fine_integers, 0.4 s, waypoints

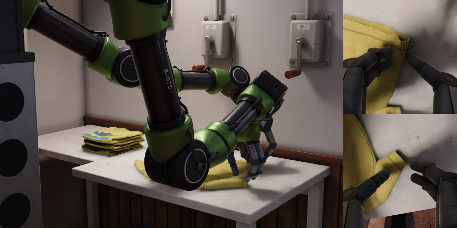R 527 -176 40, 0 0 -100, -18 -98 0, 32, tips 0 -25 145, 12 24 147, -12 24 147. L 706 -111 31, 0 0 -100, 31 -95 0, 22, tips 0 20 145, 12 -19 147, -12 -19 146. Base. Camera -561 -830 431, 76 62 -18, 63 -77 -1
52655,-17555,4048,-31292,2761,57,3197,0,-2504,14540,1152,2388,14681,-1151,2417,14674,70617,-11082,3072,-31034,-4870,1,2169,0,2000,14522,1152,-1885,14655,-1152,-1873,14648,0,0,0

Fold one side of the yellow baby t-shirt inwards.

52719,-17573,2811,-31289,2765,43,3202,0,-2532,14546,1152,2353,14717,-1151,2443,14691,70693,-11100,1691,-31033,-4872,11,2221,0,2015,14505,1152,-1943,14634,-1151,-1909,14659,0,0,-1
